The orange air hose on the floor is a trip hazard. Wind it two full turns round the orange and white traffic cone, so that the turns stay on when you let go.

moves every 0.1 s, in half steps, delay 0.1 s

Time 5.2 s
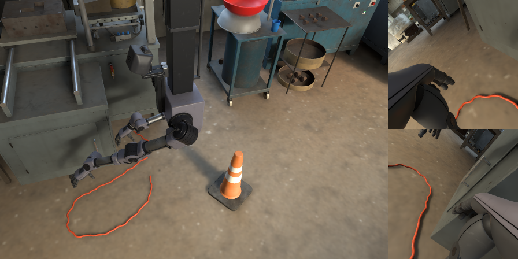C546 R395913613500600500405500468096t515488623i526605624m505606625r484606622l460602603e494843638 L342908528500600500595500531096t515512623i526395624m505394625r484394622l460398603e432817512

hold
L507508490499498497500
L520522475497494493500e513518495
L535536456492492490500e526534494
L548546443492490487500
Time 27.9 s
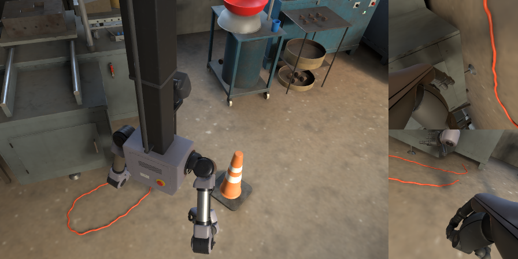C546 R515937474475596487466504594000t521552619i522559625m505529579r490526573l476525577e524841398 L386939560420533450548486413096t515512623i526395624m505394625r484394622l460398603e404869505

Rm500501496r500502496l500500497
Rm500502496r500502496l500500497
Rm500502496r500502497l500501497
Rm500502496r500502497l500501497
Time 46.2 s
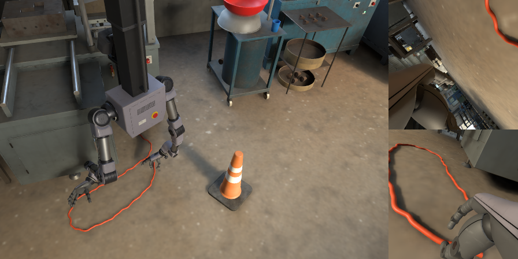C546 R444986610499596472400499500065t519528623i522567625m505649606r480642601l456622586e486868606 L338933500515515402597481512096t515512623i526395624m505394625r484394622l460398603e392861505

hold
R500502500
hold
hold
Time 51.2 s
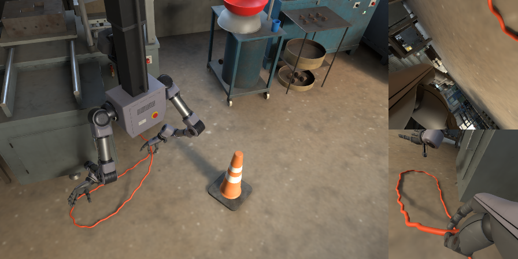C546 R444937609499596473400499500043t521544621i522566627m505638615r481632610l457618591e520845588 L338933500515515402597481512096t515512623i526395624m505394625r484394622l460398603e392861505

Rm500487507r501487508
Rm500486507r501487507l502490507
Rm500486506r501487506l502490506
Rm500486505r501486505l502490506
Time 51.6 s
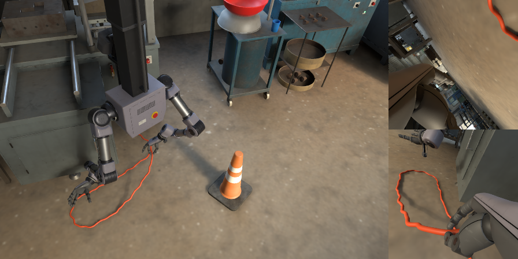C546 R444937609499596473400499500035t521544621i522566627m505621625r483616620l459606600e520845588 L338933500515515402597481512096t515512623i526395624m505394625r484394622l460398603e392861505

Rm500486504r501486504l502489505
Rm500485503r501486503l502489504
Rm500485502r501486502l502489504
Rm500485501r501486502l502489503
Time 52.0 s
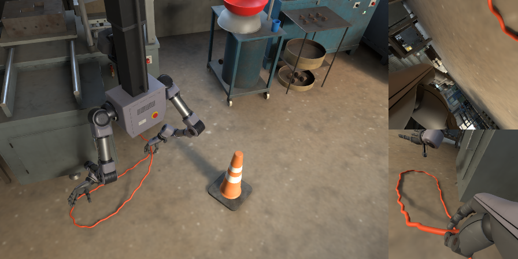C546 R444937609499596473400499500025t521544621i522566627m505602630r485597625l463592607e520845588 L338933500515515402597481512096t515512623i526395624m505394625r484394622l460398603e392861505

Rm500485500r501486501l502489502
Rm500486499r501486500l502489502
Rm500486499r501486499l502489501 B500500499
Rm500486498r501486498l502489500 B497499495
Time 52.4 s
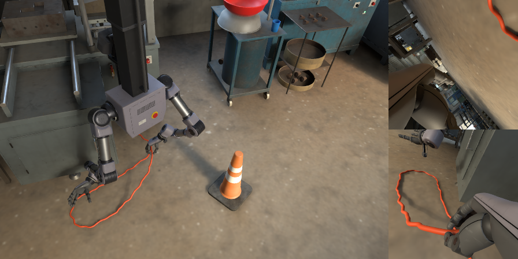C546 R444937609499596473400499500015t521544621i522566627m505582630r486579626l466578610e520845588 L338933500515515402597481512096t515512623i526395624m505394625r484394622l460398603e392861505

Rm500486497r501486497l502489500 B492498488
Rm500486496r501487497l502489499 B487497479
Rm500487495r501487496l502489498 B481496470
Rm500487495r501488495l502489498 B476496462
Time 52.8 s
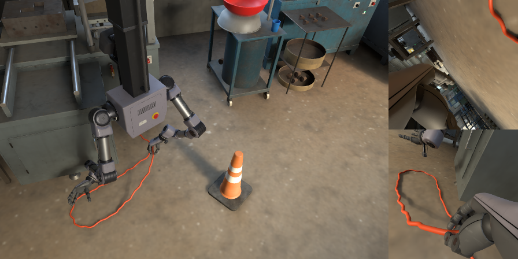C546 R448937607498596473400499505007t520544621i522567627m505566627r488561623l469563610e525845580 L338933503511515402598481508096t515512623i526395624m505394625r484394622l460398603e392861504

Rm500487494r501488494l502489497 B472495455
R499500497m500488494r501488494l502489496 B467494447
Rm500488494r501489493l502490496 B463493440
Rr501489493l502490495 B460493434
